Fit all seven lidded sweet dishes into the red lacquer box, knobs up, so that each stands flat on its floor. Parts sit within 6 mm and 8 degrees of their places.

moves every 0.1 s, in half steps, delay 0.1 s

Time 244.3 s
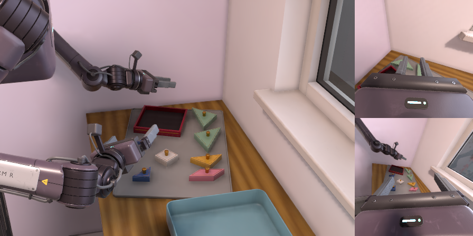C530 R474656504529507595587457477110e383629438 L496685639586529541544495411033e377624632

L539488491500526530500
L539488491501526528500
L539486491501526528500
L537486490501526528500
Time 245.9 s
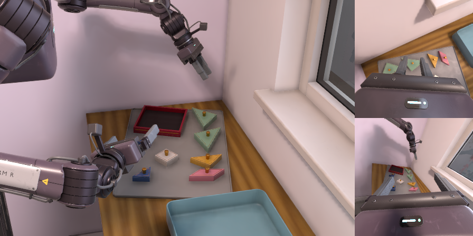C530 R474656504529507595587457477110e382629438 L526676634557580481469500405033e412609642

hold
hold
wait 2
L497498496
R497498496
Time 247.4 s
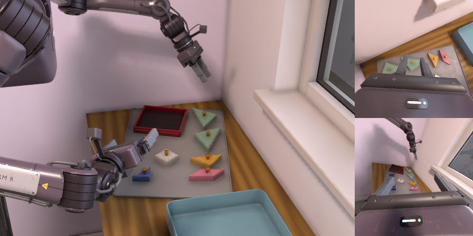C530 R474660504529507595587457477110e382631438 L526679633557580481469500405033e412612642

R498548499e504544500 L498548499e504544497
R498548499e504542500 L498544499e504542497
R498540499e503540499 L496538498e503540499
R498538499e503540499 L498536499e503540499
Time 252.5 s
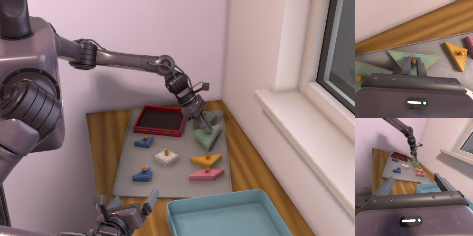C530 R474704504529507595587457477110e382677438 L530729632557580482469500405014e417660639

L487432511500486500500
L481458519500476500500
L476480528498470499500
L474494531498466499500
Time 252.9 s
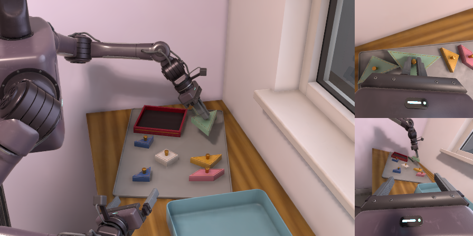C530 R474704504529507595587457477110e382677438 L526716636559580491485500401014e410655643

L471498532500464500500
L470498531500464500500
L470498534501464498500
L471498532501464498500
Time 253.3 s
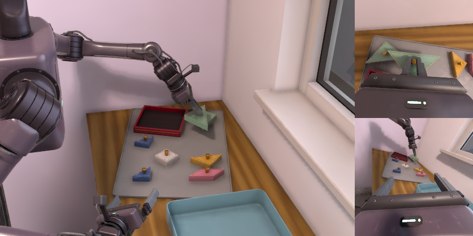C530 R474704504529507595587457477110e382677438 L521717643559580505509500400014e405655645

L470498531500466500500
L469496533500466500500
L469496533500464500500
L468498530500464500500
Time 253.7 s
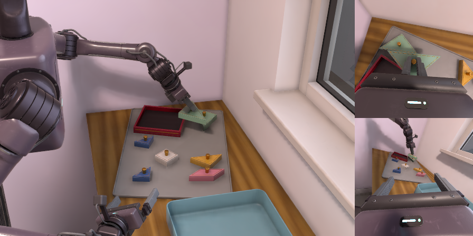C530 R474704504529507595587457477110e382677438 L514716651556580521536500407014e400654646

L468498530502464501500
L468498530502464501500
L468498530500464500500
L467498532500466500500
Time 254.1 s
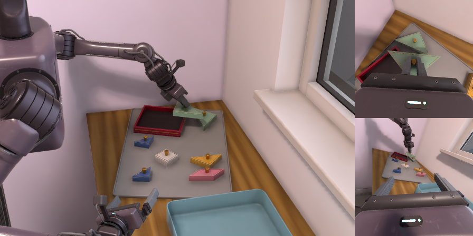C530 R474704504529507595587457477110e382677438 L506717659546580538563500422014e398654646

L467496532500466500500
L466498529500464500500
L466498529500464500500
L466496529500464500500
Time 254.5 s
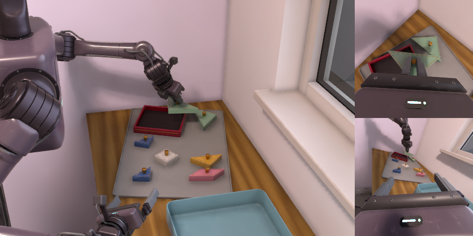C530 R474704504529507595587457477110e382677438 L500717665536580547580500439014e398655646

L466498529500464500500
L466498529502464501500e515524485
L467496528502464501500
L465498527500466500500
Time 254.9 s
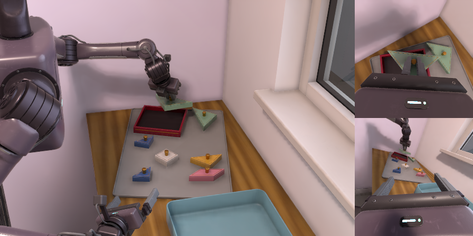C530 R474704504529507595587457477110e382677438 L492717673520580556594500467014e401660643

L469498524500468500500
L473502520500472500500
L484514514500482500500
L491526504
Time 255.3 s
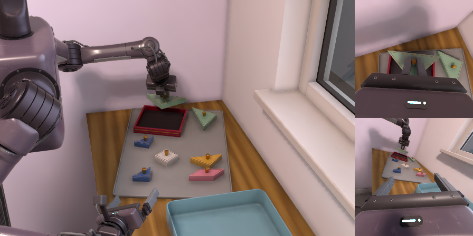C530 R474704504529507595587457477110e382677438 L487718678509581559599500485014e404662641

L496524500502498501500
L498518499
L499510497
L497504496
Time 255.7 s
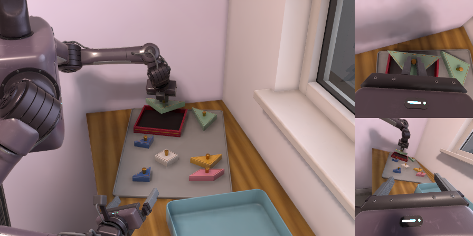C530 R474704504529507595587457477110e382677438 L486723678507580559599501487014e403663641

L499500497
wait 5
L497496496
hold
hold
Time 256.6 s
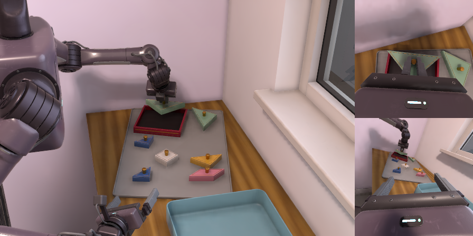C530 R474704504529507595587457477110e382677438 L486724678507580559599500487014e403663641

hold
L499498497
L500502496
L500506496
L499508497
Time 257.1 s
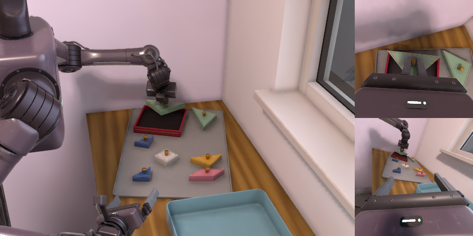C530 R474704504529507595587457477110e382677438 L486725678507580559599501487014e403663641

L498508499
L496506498
L499506497
L499508497501502498500
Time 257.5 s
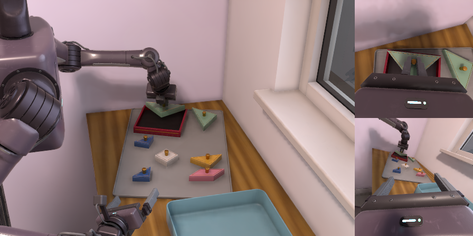C530 R474704504529507595587457477110e382677438 L486727678507580559599500487014e403663641

L498508499
L497508501
L500508500
L500506500
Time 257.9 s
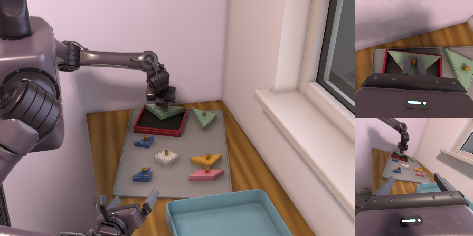C530 R474704504529507595587457477110e382677438 L486730678508580559599500486014e402662641

L498506499
L498506499500500500500
hold
hold
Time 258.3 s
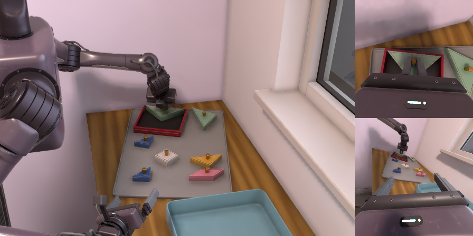C530 R474704504529507595587457477110e382677438 L486731679508580559599500487014e402663641

hold
L499498497500500500519
hold
hold
L498498499
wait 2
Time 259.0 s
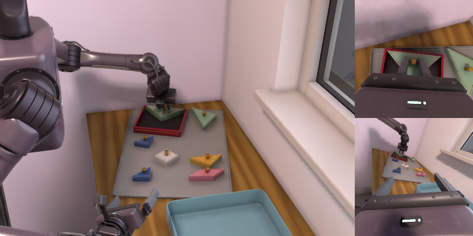C530 R474704504529507595587457477110e382677438 L486731679508580559599500487032e402663641

hold
L499490497
L498480499
L501462498500502500500
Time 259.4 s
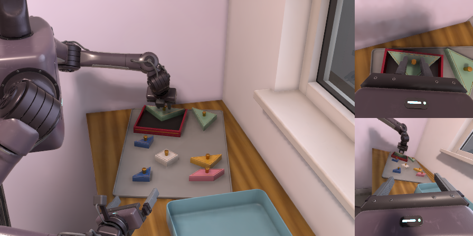C530 R474704504529507595587457477110e382677438 L486730678508580559599500487033e402663641

L504442497500506500500
L511446497500514500500
L522466496500524500500
L530484495500532500500
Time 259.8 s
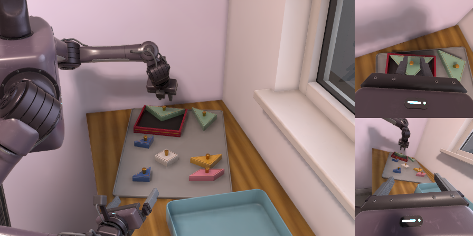C530 R474704504529507595587457477110e382677438 L488720678513580558598500479033e402661642

L531494494501536498500
L531498494501538498500
L531498494500538500500
L532496492500536500500
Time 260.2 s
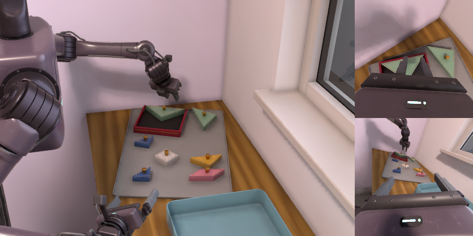C530 R474704504529507595587457477110e382677438 L496719677528580553588500453033e399656645

L532498492500536500500
L532498492501538498500
L530498491501538498500
L530496491500536500500
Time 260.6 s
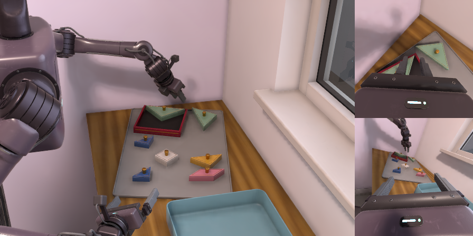C530 R474704504529507595587457477110e382677438 L503719676542580543571500430033e397652647

L530496491498536499500
L531498489498538499500
L528498490501536498500
L529498488501536498500
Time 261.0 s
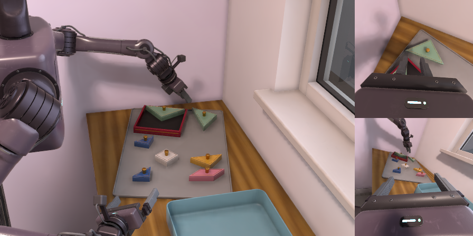C530 R474704504529507595587457477110e382677438 L510719674552580529549500413033e398651647

L528496490500536500500
L528498490500536500500
L529498488500538500500
L528500490500538500500
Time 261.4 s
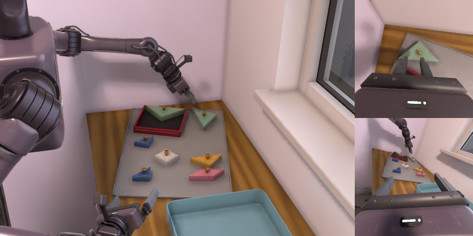C530 R474704504529507595587457477110e382677438 L518719672559580511519500402033e405651647

L526502489500536500500
L522510489501532498500
L518518492501526498500
L510518494500516500500
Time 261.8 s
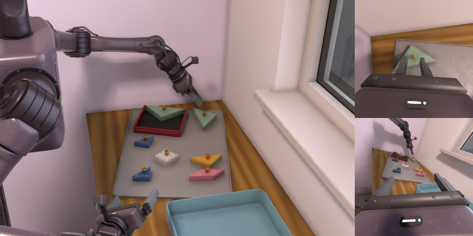C530 R474704504529507595587457477110e382677438 L523722671561580498496500400033e411651645

L505512496500508500500
L499506497
hold
hold
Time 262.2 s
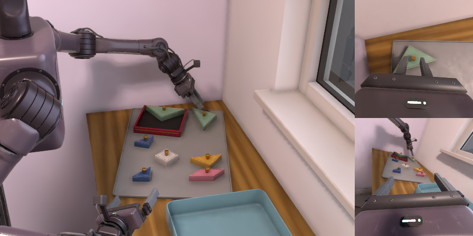C530 R474704504529507595587457477110e382677438 L524724670560580494490500400033e416652643

hold
L501504498
L506512497
L514526496
L518536496
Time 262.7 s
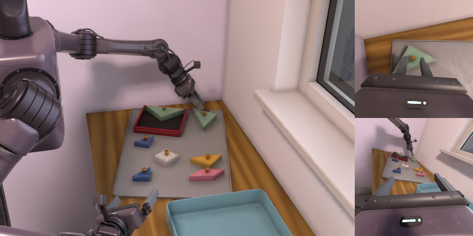C530 R474704504529507595587457477110e382677438 L524726670560580494491500400033e417652643

L514530496502498501500
L506516497
L501504498500500500500
hold
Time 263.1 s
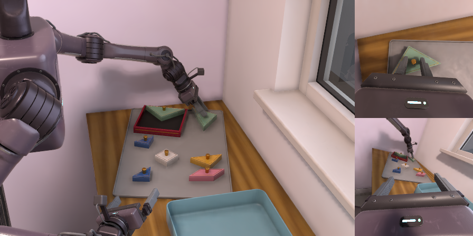C530 R474704504529507595587457477110e382677438 L528732670560580495491500400033e423654639

hold
L499498497500500500467
hold
L499498497
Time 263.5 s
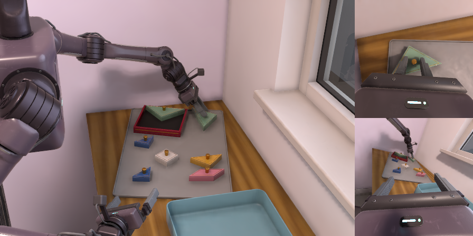C530 R474704504529507595587457477110e382677438 L528733670560580495491500400032e424654639

hold
hold
hold
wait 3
Le504510493
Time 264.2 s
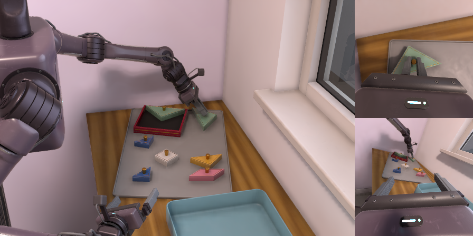C530 R474704504529507595587457477110e382677438 L528733670560580494491500400014e424654639

hold
Le504510493
L496486498
L497470496
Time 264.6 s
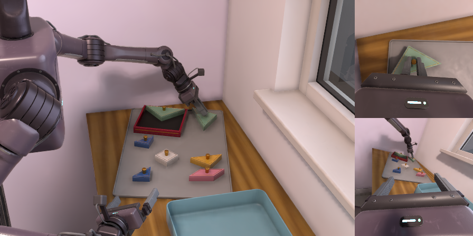C530 R474704504529507595587457477110e382677438 L528733670560580494491500400014e424656638

L498438499500498500500
L496420498500494500500
L494432499500486500500
L490458497500476500500
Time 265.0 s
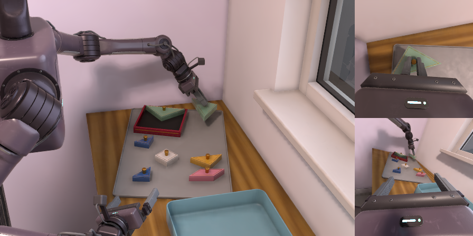C530 R474704504529507595587457477110e382677438 L528720670560580497495500400014e419653641

L490480497501468498500
L489492499501464498500
L486496497500464500500
L486496497500464500500e487518495
